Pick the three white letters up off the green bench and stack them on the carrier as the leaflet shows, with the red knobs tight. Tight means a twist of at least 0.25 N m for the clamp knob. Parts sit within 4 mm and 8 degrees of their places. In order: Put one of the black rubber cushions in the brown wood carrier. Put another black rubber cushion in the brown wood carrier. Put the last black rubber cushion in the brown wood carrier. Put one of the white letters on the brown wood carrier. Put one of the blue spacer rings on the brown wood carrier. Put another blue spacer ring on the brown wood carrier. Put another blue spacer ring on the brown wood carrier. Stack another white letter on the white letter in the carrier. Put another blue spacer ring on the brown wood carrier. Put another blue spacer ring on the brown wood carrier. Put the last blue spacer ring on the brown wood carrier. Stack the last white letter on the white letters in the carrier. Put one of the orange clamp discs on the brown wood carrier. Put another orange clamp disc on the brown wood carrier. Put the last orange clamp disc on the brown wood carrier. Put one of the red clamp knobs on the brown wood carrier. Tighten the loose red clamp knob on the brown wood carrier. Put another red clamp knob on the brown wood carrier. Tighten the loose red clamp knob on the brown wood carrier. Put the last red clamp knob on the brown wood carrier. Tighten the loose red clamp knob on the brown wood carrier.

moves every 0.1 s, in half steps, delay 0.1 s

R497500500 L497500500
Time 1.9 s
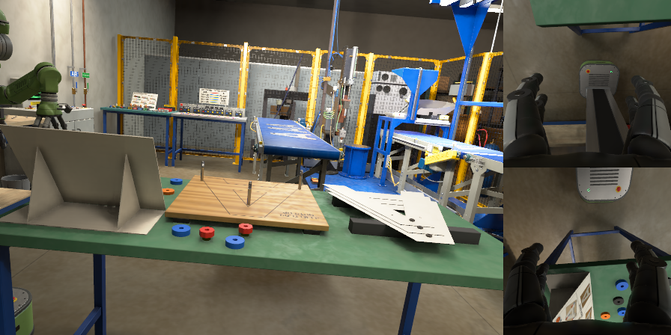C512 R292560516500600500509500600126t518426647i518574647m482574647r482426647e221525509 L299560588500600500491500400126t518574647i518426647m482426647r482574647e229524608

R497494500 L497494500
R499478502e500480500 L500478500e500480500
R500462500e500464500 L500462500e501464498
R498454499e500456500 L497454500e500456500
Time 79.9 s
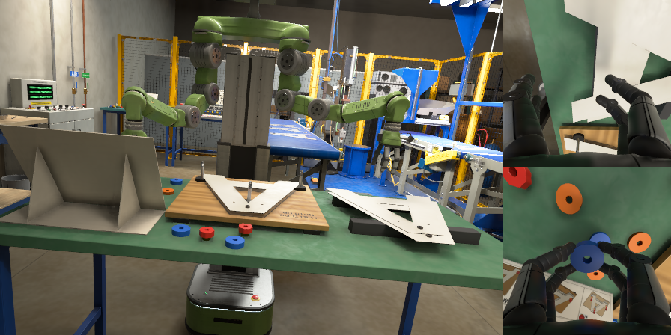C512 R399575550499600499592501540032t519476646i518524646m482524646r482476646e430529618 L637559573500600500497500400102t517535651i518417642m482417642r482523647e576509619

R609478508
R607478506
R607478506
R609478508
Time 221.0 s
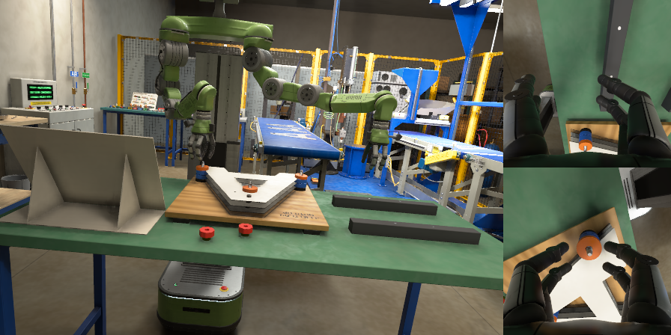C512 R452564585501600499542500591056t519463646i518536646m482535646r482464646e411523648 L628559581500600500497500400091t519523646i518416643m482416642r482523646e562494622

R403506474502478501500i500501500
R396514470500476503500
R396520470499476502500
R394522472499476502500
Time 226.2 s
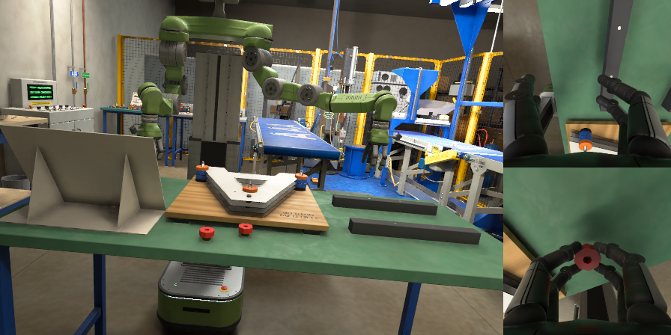C512 R406570572499600500409500542016t519485646i518517646m482517646r482484646e403518648 L628559581500600500497500400091t519523646i518416643m482416642r482523646e562494622

R599472523500452497500
R598472527500452497500t499513494i501481492m501481492r501517493
R599470530501452498500i501481492m501481492r501517493e514496498
R597472532501452498500i501481492m501481492r501518493
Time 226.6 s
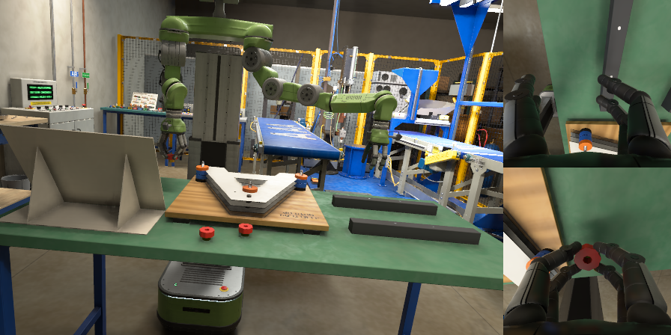C512 R428564577499600499400499507016t519485646i518517646m482517646r482484646e406516650 L628559581500600500497500400091t519523646i518416643m482416642r482523646e562494622

R597474532500452497500i501481492m501481493r501518493
R593480531500458497500i501481492m501481493r501517493e520498491
R580488528501464498500i501481492m501481493r501518493e521506486 Le501492498
R555500521501476498500i501481492m501481492r501518493e516506490
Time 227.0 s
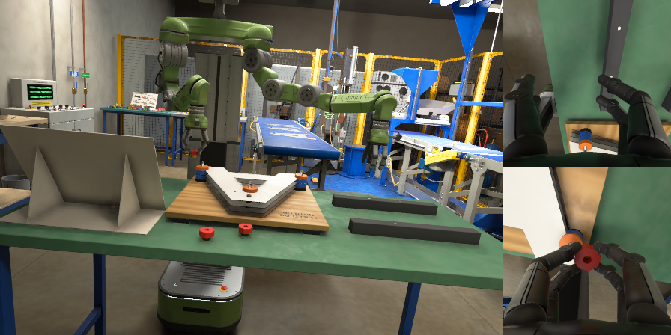C512 R448560584500600499403499475016t519485646i518517646m482517646r482484646e409515649 L628559581500600500497500400091t519523646i518416643m482416642r482523646e562495622

R531508512500488497500i502481492m502481492r502518493
R512508507i502481492m502481492r502518493
Rt498513495i502481492m502481492r502518493
Ri502481492m502481492r502518493
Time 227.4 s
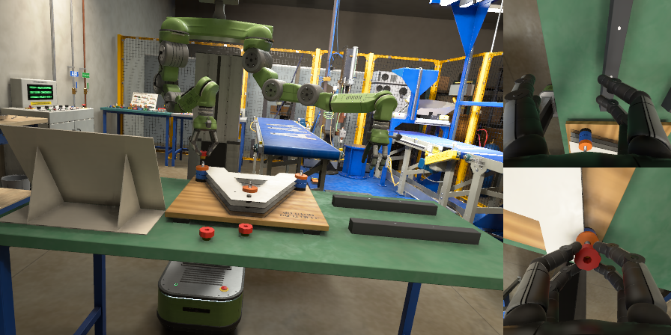C512 R455561586500600499406500467016t519485646i518517646m482517646r482484646e412516648 L628559581500600500497500400091t519523646i518416643m482416642r482523646e562494622

Ri502481492m502481493r502517493
R499502502i502481492m502481492r502517493
R500514500i502481492m502481492r502517493
R500524500i502481492m502481492r502517493
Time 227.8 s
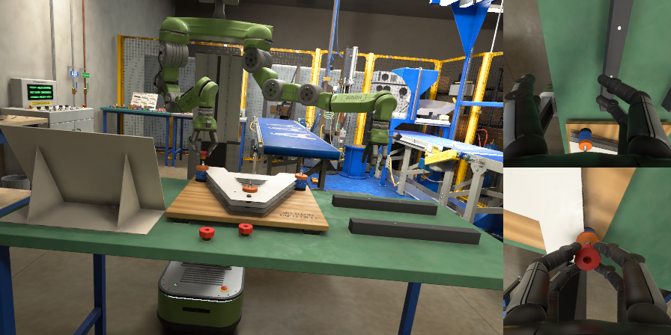C512 R455561586501600499406500467016t519485646i518517646m482517646r482484646e412516648 L628559581500600500497500400091t519523646i518416643m482416642r482523646e562494622

R499530502i502481492m502481492r502517493
R499528502500506500500i502481492m502481492r502517493
R496518502500536500500i502481492m502481492r502517493
R498506503498570499500i502482492m502481492r502518492
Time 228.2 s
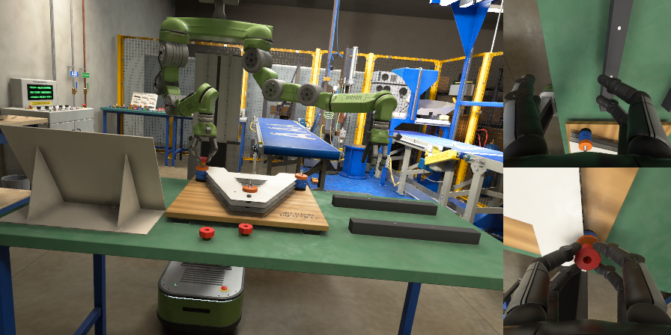C512 R455567585500600500404500472016t519485646i518516646m482518646r482484646e412519648 L628559581500600500497500400091t519523646i518416643m482416642r482523646e562494622

R498502503500586500500i502482492m502481492r502517492
R499502502500588500500i502482492m502481492r502517493
R499502502500590500500i502482492m502481492r502517493
R498502503500588500500i502482492m502481492r502517493
